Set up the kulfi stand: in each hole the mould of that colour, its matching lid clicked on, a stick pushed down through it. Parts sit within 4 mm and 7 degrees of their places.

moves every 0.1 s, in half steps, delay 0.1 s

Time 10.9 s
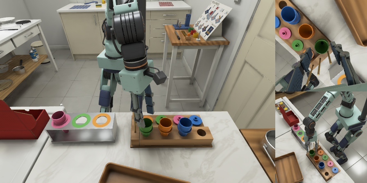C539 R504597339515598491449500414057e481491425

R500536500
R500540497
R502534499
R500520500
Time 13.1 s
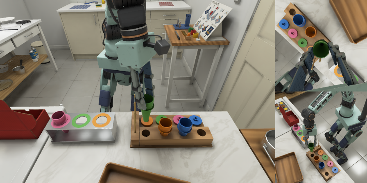C539 R503572339515598491449500414044e478487432

R424470509e475488516
R402502513
R396514515
R396518515
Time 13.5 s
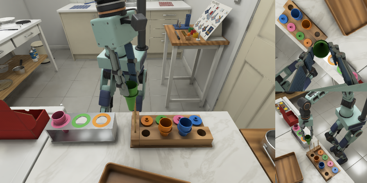C539 R486566341515598491449500414044e472484435

R397518513
R397520513
R398524514
R402530513
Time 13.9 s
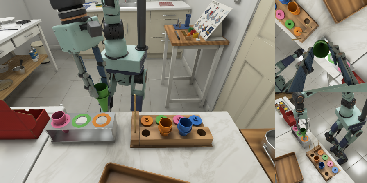C539 R463570344515598491449500414044e465484436

R407540513501500502500
R423546511
R450548507
R476538505
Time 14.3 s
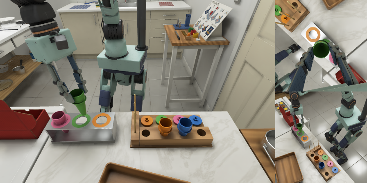C539 R445579346515598491449500414044e461485433

R491518502
hold
hold
hold
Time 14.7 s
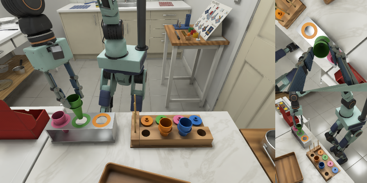C539 R443582347515598491449500414044e460486432

hold
R500518500
R498538501
R497554500e503510480
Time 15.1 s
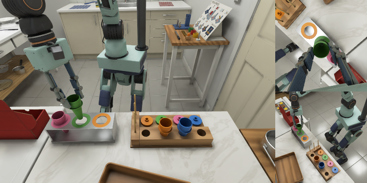C539 R443585347515599491449500414044e460486431

R498562501e505512476
R500560500
R500554500
R500540500
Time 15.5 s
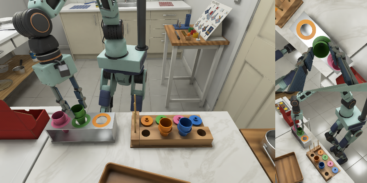C539 R443598347515598491449500414044e460489426

R500528500
hold
R500502500
hold
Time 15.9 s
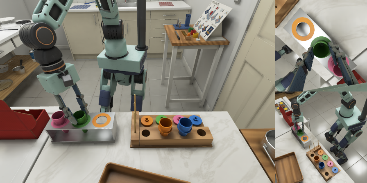C539 R443603347515598491449500414044e460490425

hold
R500500500500500500513
hold
hold
hold
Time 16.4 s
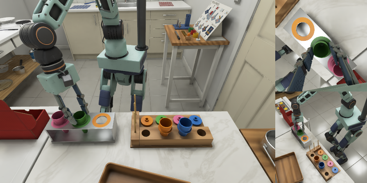C539 R443603347515598491449500414057e460490425

R503486500
R504460499
R520440497
R546430495
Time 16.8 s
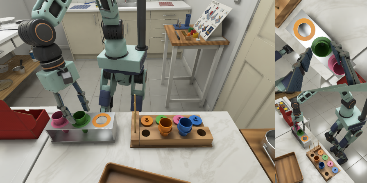C539 R443597347515598491449500414057e461488428

R575438493
R593456490
R603474487
R605486486
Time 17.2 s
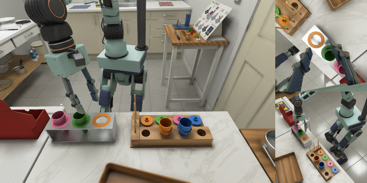C539 R458586345515599491449500414057e465485432

R606492488
R604496489
R606498488e538508494
R606500488e540510490
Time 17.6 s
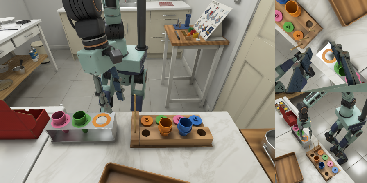C539 R484584343514599491449500414057e474486432

R607506489e538512487
R603510487499500498500e535516484
R602522489e537520480
R597534489e540524477
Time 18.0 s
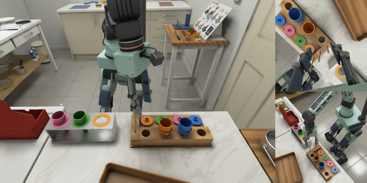C539 R507586340514599491449500414057e483490428

R577544489
R545550493
R520540497
R507518500
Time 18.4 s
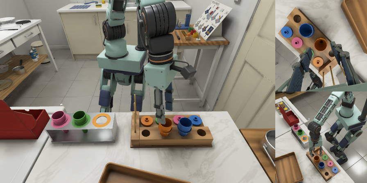C539 R521595339514599491449500414057e489495423

hold
hold
R498500501
R498510501
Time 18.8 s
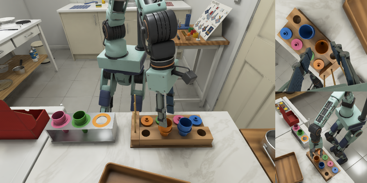C539 R522597338515599491449500414057e488495423

R497528500
R497540500
R499540498
R500530500
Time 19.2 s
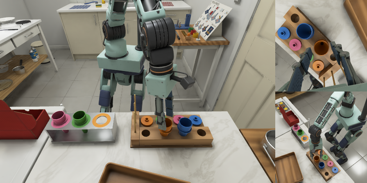C539 R521602339515599491449500414057e489496422

hold
hold
hold
hold
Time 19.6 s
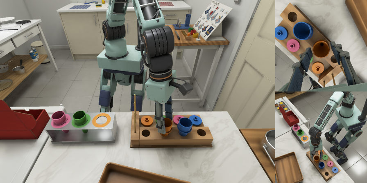C539 R521605339515599491449500414057e489497421

R500500500500500500485
hold
hold
hold
hold
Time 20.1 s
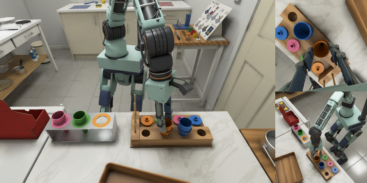C539 R521605339515599491449500414044e489497421

hold
R500486500
R500462500
R497432500
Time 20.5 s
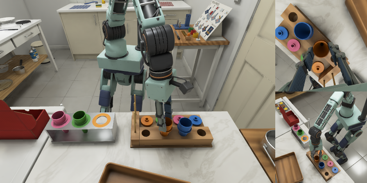C539 R521603339515599491449500414044e489496421

R492410499
R479402496
R461408492
R441426485
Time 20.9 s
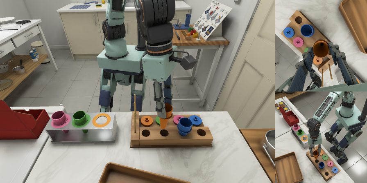C539 R517581337515598491449500414044e484491427

R422448479e477494500
R407468480
R400482487
R397488500
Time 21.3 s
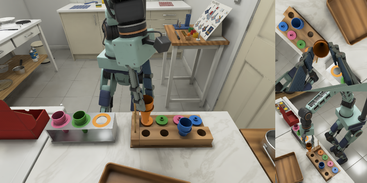C539 R497573334515598491449500414044e478490427

R398490514
R402490529
R406492541
R412506546
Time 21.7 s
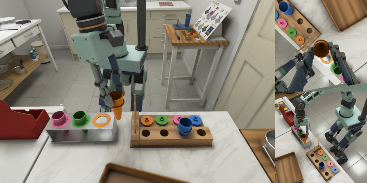C539 R476571339515598491449500414044e470486432

R421528547
R442546536
R469554518
R489544506
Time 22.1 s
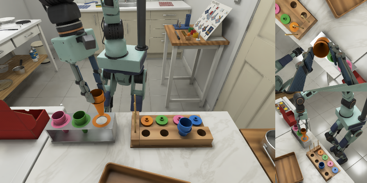C539 R463578347515598491449500414044e466483437

hold
hold
R500498500
hold
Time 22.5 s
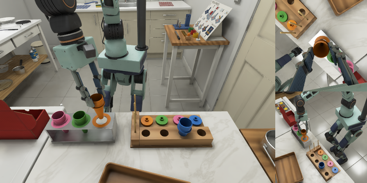C539 R462582347515598491449500414044e466484435

R500510500
R498528501
R497546500
R497558500e506512478
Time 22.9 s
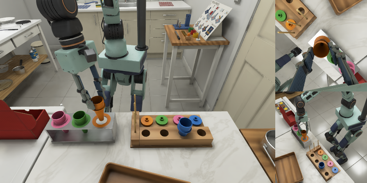C539 R462588347515598491449500414044e466485434

R498562501
R500558500
R500548500
R500534500
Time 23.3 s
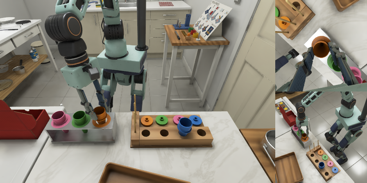C539 R462600347515598491449500414044e466488428

R500520500
R500508500
hold
hold
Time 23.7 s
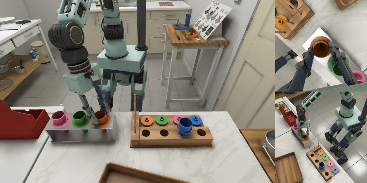C539 R462603347515598491449500414044e466488427

R500498500500500500513
hold
hold
hold
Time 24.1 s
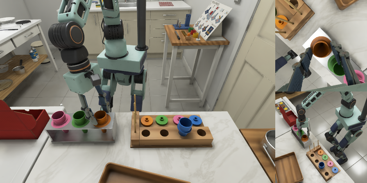C539 R462603347515598491449500414057e466488427

R500496500
R501474502
R505450504500498500500
R524432512501494502500
